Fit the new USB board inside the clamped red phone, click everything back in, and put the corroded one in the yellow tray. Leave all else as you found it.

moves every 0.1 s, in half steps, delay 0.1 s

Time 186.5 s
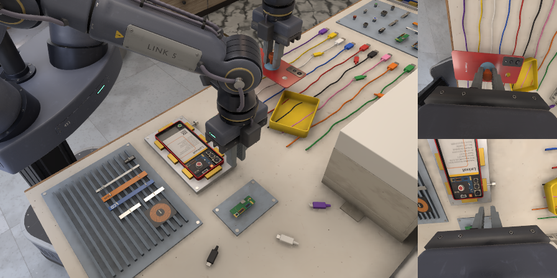C548 R507628352500600500577500563014e435537359 L533620428500600500564500423018e476534476

R513500406
R508504432
R504506463
R501504487
R498504496
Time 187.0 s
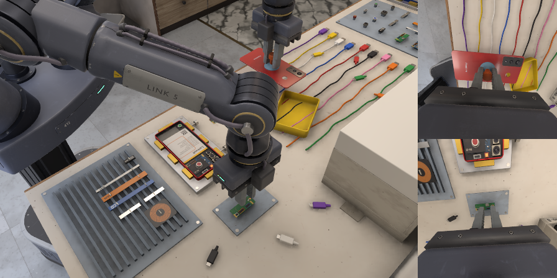C548 R509629337500600500577500563014e437544352 L533620428500600500564500423018e476534476

hold
hold
R499498501
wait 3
R497510500
R497522500500498500500
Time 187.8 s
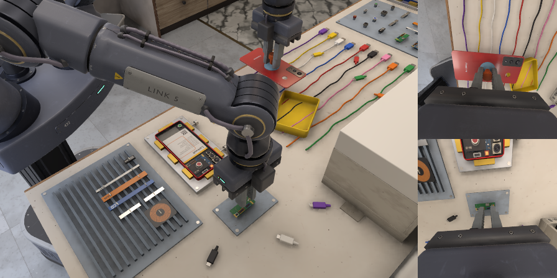C548 R509629337500600500577500563014e437544352 L533620428500600500564500423018e476534476

R497522500
R499512501
hold
hold
R497498500500500497486
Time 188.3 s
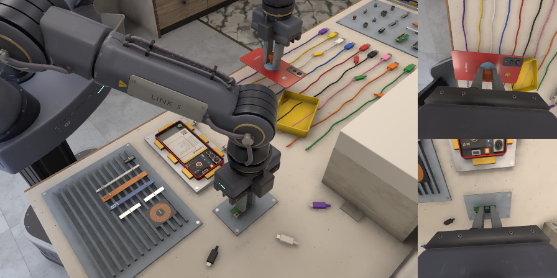C548 R509633337500600500577500564014e438546352 L533620428500600500564500423018e476534476

R497500500
R497500500500500500500
hold
hold
hold
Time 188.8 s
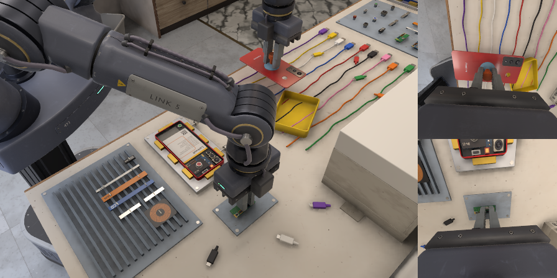C548 R510633337500600500577500564008e438545352 L533620428500600500564500423018e476534476

R497494500
R496484502
R493474507
R484468518
R463476540
R445486563
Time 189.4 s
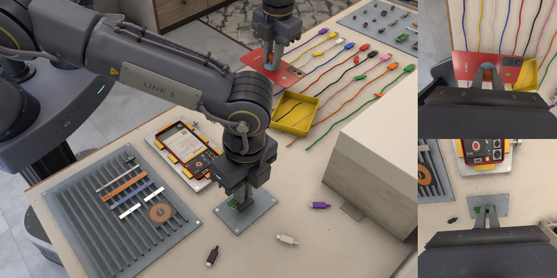C548 R506628341500600500577500564008e434538354 L533620428500600500564500423018e476534476

R434494578
R427496585
R423498590500502500500
R424498588
R426500589
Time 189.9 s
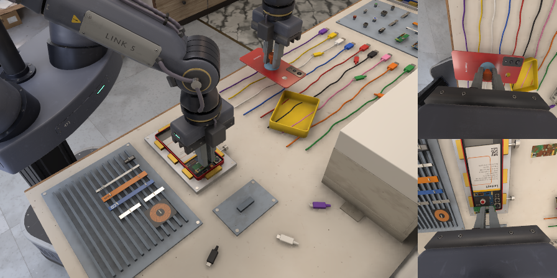C548 R489627361501600500577500563008e426525361 L533620428500600500564500423018e476534476

R426500587
R430500582
R438502573501502501500
R457510550
R476518527
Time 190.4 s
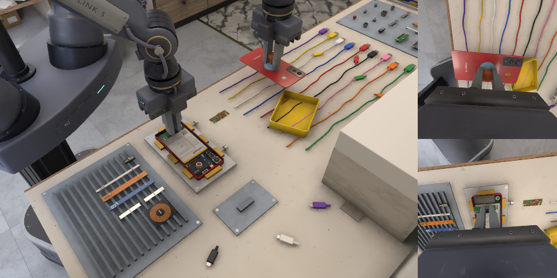C548 R472629384501600500578500563008e416515372 L533620428500600500564500423018e476534475

R489516509
R496508502
hold
hold
hold
R499504499
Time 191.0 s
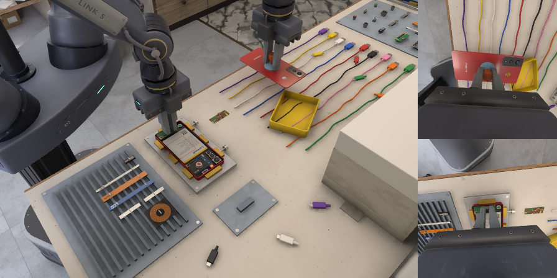C548 R470631385500600500578500563008e417515373 L533620428500600500564500423018e476534475

R499510499
R499512499
R497512500
R497512500
R497516500
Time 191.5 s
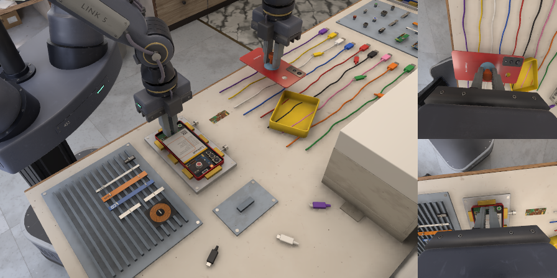C548 R471633385500600500578500563008e419516373 L533620428500600500564500423018e476534475

hold
hold
R499508499
R499500499
R499498499
R499496499
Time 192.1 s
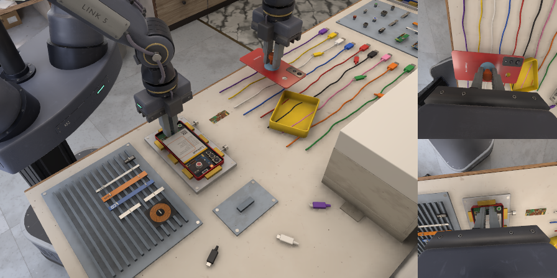C548 R471633385500600500578500563008e419516373 L533620428500600500564500423018e476535475

hold
hold
R499496499500500500510
R499496499500500500506
hold
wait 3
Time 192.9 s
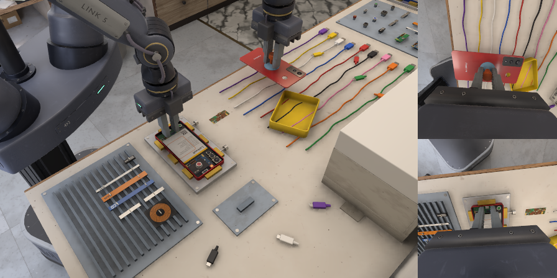C548 R471633385500600500578500563014e419516373 L533620428500600500564500423018e476534475

R497496500
R497488500
R493480496500500500496
R484474488
R466478469
R445486444500498500500
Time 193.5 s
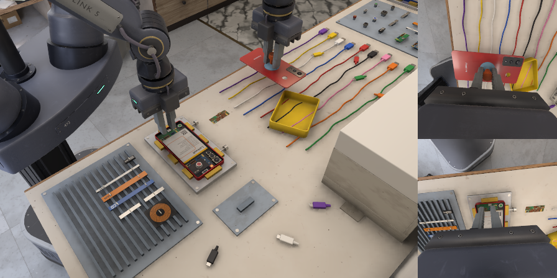C548 R467628382500600500578500563009e414513370 L533620428500600500564500423018e476534475

R429494429
R423498424
R435502438
R459504459
R479504481
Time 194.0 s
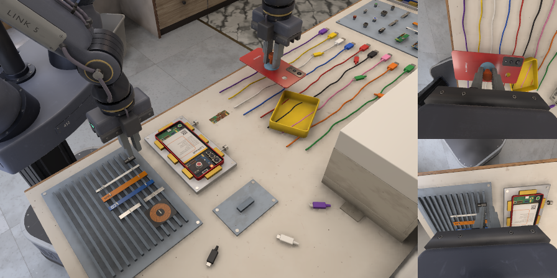C548 R451628366500600501577500563009e402508361 L533620428500600500564500423018e476534475

R493504493
hold
hold
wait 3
R499500501
hold
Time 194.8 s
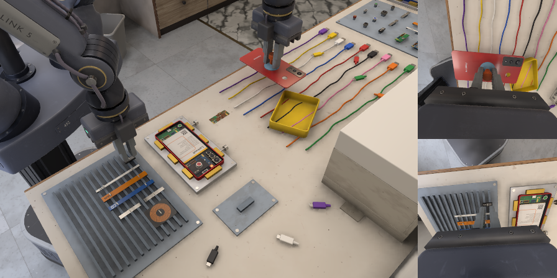C548 R450629365500600500577500563009e402508361 L533620428500600500564500423018e476534475

hold
hold
R499510501
R499522501499500499500
R499520499
R499512499
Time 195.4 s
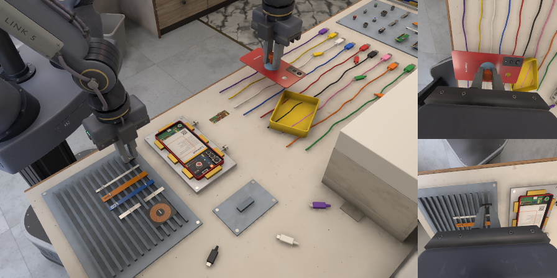C548 R451631365500600500577500563009e404509361 L533620428500600500564500423018e476534475

hold
hold
R499500501500500500490
hold
hold
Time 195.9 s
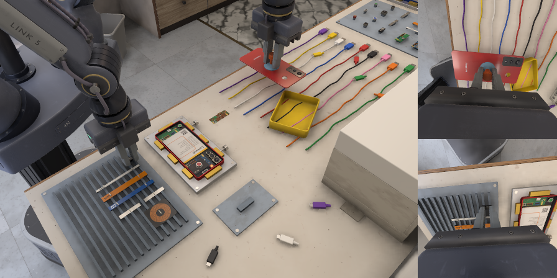C548 R451633365500600500577500563009e405510361 L533620428500600500564500423018e476534475

R497500500
hold
hold
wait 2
R497494500
R499486501
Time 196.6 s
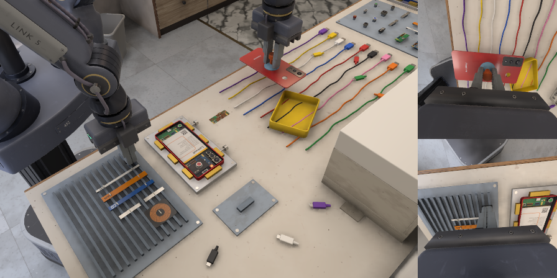C548 R450633365500600500577500563000e405510361 L533620428500600500564500423018e476534475

R506476505
R513470515
R533478535e510504509
R550490554
R559498563
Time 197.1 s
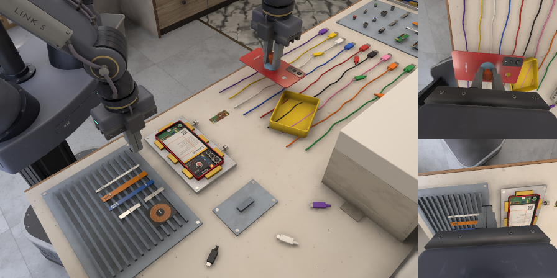C548 R457628372500600500577500563000e406510364 L533620428500600500564500423018e476535475

R558500561
R540508545
R521514522
R509512508
R500508503
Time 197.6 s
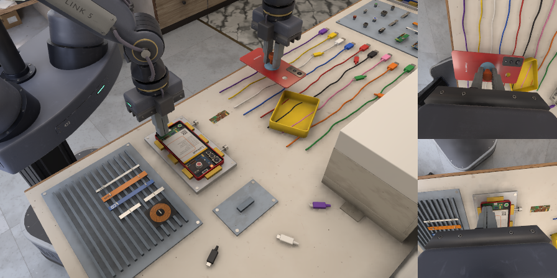C548 R467630382500600499577500563000e415514370 L533620428500600500564500423018e476534475

hold
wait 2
R499500499
hold
R499504499
R499508499
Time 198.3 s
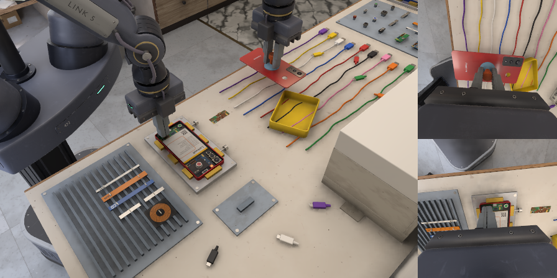C548 R467631382500600500577500563000e415514370 L533620428500600500564500423018e476534475

R499512499
R497512500
R497512500
R497514500
hold
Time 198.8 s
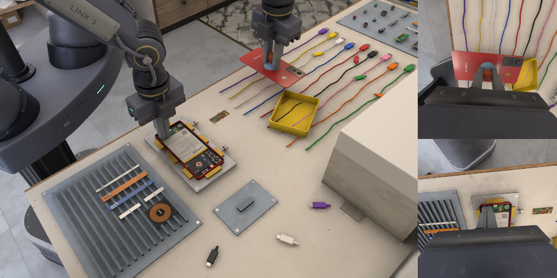C548 R467632382500600500577500563000e416515370 L532620428500600500564500423018e476534475

hold
R497508500
R497502500
R497498500
hold
hold
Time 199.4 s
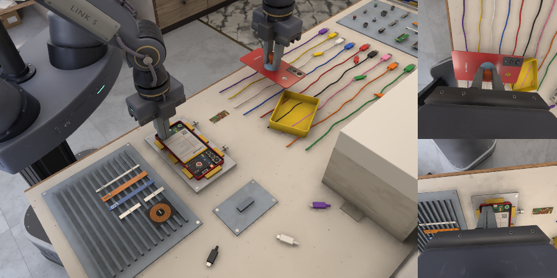C548 R467632382500600500577500563000e416515370 L533620428500600500564500423018e476535475

hold
hold
R497496500500500500510
hold
hold
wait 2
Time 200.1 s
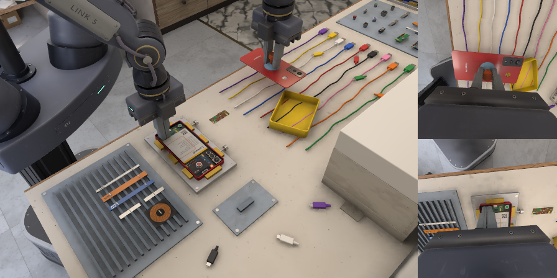C548 R467632382500600499577500563010e416515370 L533620428500600500564500423018e476534475

R500500500
R500496500
R499488499
R496480496501500499540
R490478491501500499540
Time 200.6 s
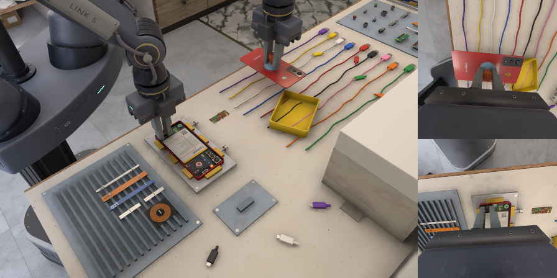C548 R467631382500600499577500563010e415514370 L533620428500600500564500423018e476534475

R478482471500500500540
R461490448500500500540
R447496430500500500540
R437498415500498500535
R437500415
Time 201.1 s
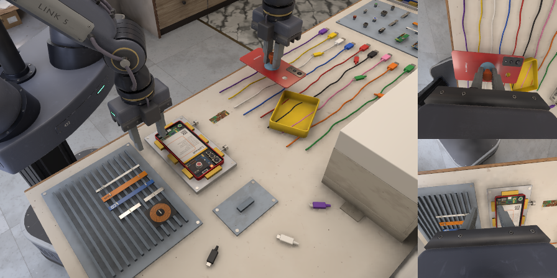C548 R460627372501600500577500563054e407510364 L533620428500600500564500423018e476534475

R439500419
R453500438
R472502463
R488504484
R496504496
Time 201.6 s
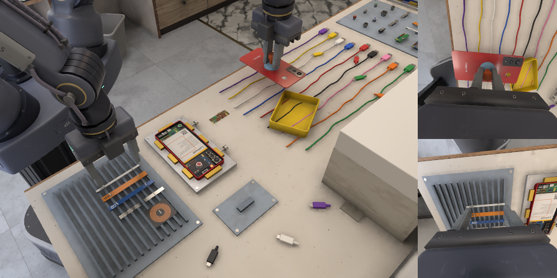C548 R447628354501600500577499564075e397508355 L533620428500600500564500423018e476535475

R497504500
hold
hold
hold
R500510500
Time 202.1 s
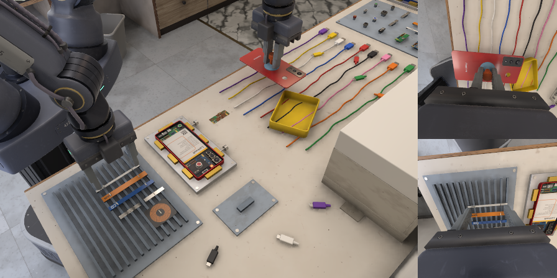C548 R446629353500600500577500564075e397508355 L533620428500600500564500423018e476535475

R500522500
R499522501
R497512500
hold
hold
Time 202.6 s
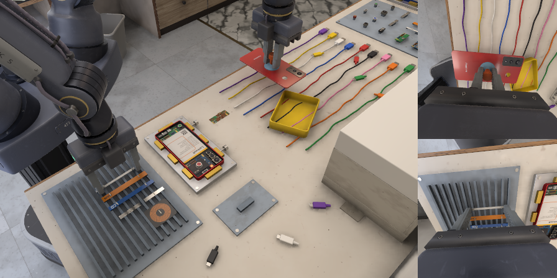C548 R446633353500600500577500564075e401510354 L533620428500600500564500423018e476534475

R499500501500500500487
hold
hold
hold
hold
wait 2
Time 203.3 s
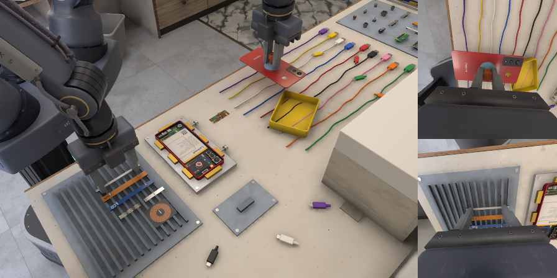C548 R446633353500600500577500564066e401510354 L533620428500600500564500423018e476535475

R497500500500500500494
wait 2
R497494500
R497486500
R501476501500498500500
R503472503500494500500
R510478507500482500500
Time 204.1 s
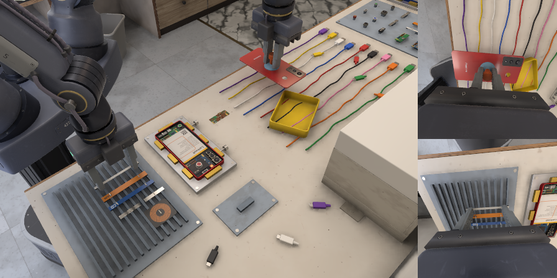C548 R447629353500600500576500565066e398508355 L533620428500600500564500423018e476534475

R519488512500470500500
R531496520500452500500
R539498528500434500500
R550500535500418500500
R558500537501406499500
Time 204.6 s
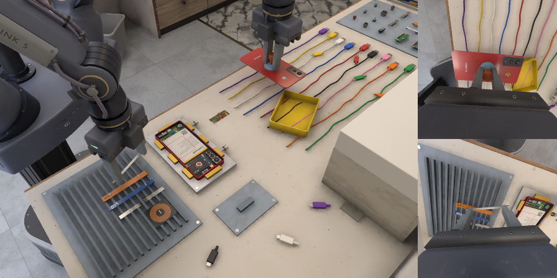C548 R456627359500600500534500594066e403511354 L533620428500600500564500423018e476534475

R560500539501402499500
R558498540501402499500
R551498536499414499500
R545498531499424499500
R534500523501444499500
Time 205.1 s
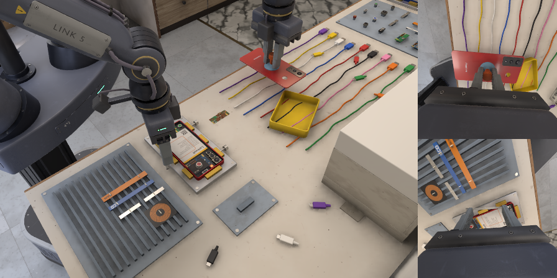C548 R470627368500600500459500591066e412517352 L533620428500600500564500423018e476534475

R523502516501460499500
R512508508500478500500
R504514504500490500500
R501514501
R499508501
